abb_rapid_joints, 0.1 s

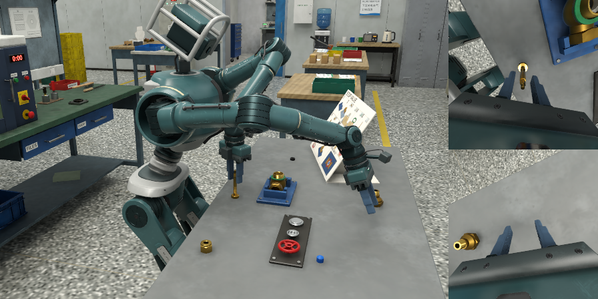R joints 103 21 -121 69 -91 57 -119, 653 -165 895, 40 -8 -91, -17 -99 1, 48. L joints 122 -11 -112 118 -70 53 -9, 223 -71 893, 1 2 -100, 82 -57 0, 32. Torso joints 349. Base. Camera 557 -1316 1434, -27 91 -32, 96 28 -1
T_ROB_R: MoveAbsJ [102.7,20.6,-121.4,68.7,-90.6,56.9,-119.2], vmax, fine, tool0;
T_ROB_R: g_MoveTo 48.0;
T_ROB_L: MoveAbsJ [122.5,-11.0,-112.2,117.8,-69.8,53.4,-9.2], vmax, fine, tool0;
T_ROB_L: g_MoveTo 32.5;
Set_torso [349.1];
Set_base [0.0,0.0,0.0];

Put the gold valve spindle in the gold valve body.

T_ROB_L: MoveAbsJ [122.2,-11.3,-112.7,117.9,-70.4,52.9,-8.8], vmax, fine, tool0;
